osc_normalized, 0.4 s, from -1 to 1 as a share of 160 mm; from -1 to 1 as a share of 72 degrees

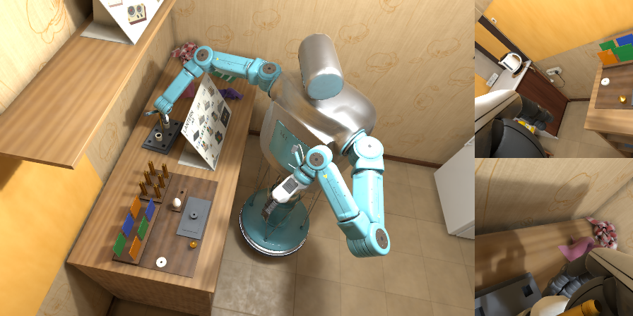R 359 -626 93, 1 0 -100, -52 -86 -1, 28, tips 15 24 124, 24 66 125, 6 68 125. L 376 171 387, 0 0 -100, -100 0 0, 96, tips 15 12 123, 21 -106 124, 4 -106 125. Base. Camera 807 391 1271, -41 -41 -82, -77 63 7

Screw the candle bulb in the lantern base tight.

[0.006, -0.001, -0.004, -0.002, 0.000, 0.209, 0.28, 0.002, -0.020, 0.001, 0.001, 0.036, 0.001, 0.001, 0.034, 0.002, 0.000, 0.000, 0.000, 0.000, 0.000, 0.000, -1.00, 0.000, 0.000, 0.000, 0.000, 0.000, 0.000, 0.000, 0.000, 0.000, 0.000, 0.000, 0.000]
